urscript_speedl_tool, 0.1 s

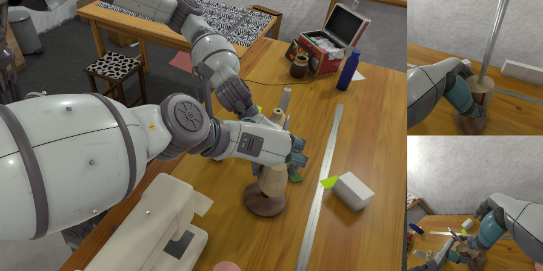R 152 437 434, 36 65 67, 88 0 -47, 64, tips 21 16 153, 30 100 154, 6 100 154. L 225 678 552, 4 77 -64, -100 1 -5, 83, tips 22 -4 153, 30 -106 155, 6 -108 155. Base. Camera 1602, 2 70 71, 100 -3 0

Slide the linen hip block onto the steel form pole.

speedl(in_tool([0.000, 0.000, 0.000, 0.00, 0.00, 0.00]), a=5) # right
rq_move(117) # right
set_thumb([0.000, 0.000, 0.000]) # right
set_index([0.000, 0.000, 0.000]) # right
set_middle([0.000, 0.000, 0.000]) # right
speedl(in_tool([0.000, 0.000, 0.000, 0.00, 0.00, 0.00]), a=5) # left
rq_move(66) # left
set_thumb([0.001, -0.031, 0.003]) # left
set_index([0.000, 0.000, 0.000]) # left
set_middle([0.000, 0.000, 0.000]) # left
set_base([0.000, 0.000, 0.00])
